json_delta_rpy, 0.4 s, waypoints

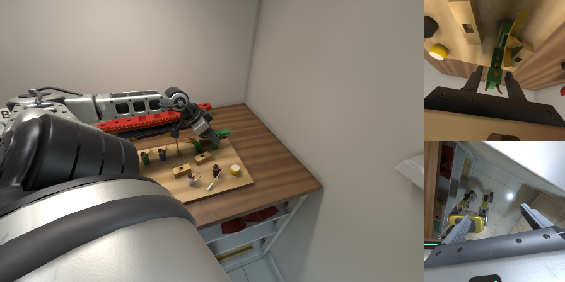R 280 -210 404, 0 0 -100, 30 -95 0, 110. L 397 436 79, 54 -20 -82, 35 94 0, 49. Base. Head 52 42. Camera 92 66 480, 46 59 -66, 78 -62 0

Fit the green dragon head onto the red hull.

{"right": {"position": {"x": -0.5, "y": -0.8, "z": 0.2}}, "left": {"position": {"x": -0.5, "y": -0.1, "z": 0.0}, "rotation": {"roll": 0.0, "pitch": 0.0, "yaw": -0.4}, "grip": 0.09}}
